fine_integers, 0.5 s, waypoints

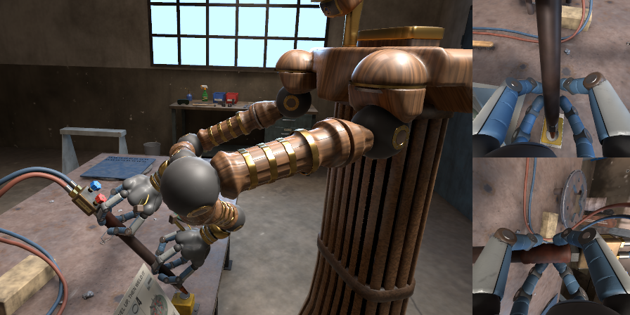R 727 -46 1092, 78 -13 -62, 31 -77 55, 41, tips 0 -35 177, 27 -10 175, -8 25 175, -27 7 175. L 589 -25 918, 77 -14 -62, 31 -78 55, 35, tips 0 30 177, 24 -6 176, 5 -25 176, -27 5 175. Base. Camera 582 871 1571, -24 -92 -31, -97 24 3
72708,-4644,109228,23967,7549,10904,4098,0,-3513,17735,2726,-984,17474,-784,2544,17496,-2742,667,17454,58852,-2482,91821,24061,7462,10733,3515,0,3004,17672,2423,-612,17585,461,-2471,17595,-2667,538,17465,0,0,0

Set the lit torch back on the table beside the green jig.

72547,-4645,108222,23956,7593,10906,2607,-100,-930,16335,224,1115,15970,1256,42,15894,-242,-1532,15854,58798,-2427,90612,24017,7531,10775,1981,300,528,16203,-464,1768,15549,-1835,453,15575,-400,-1808,16046,2,3,1
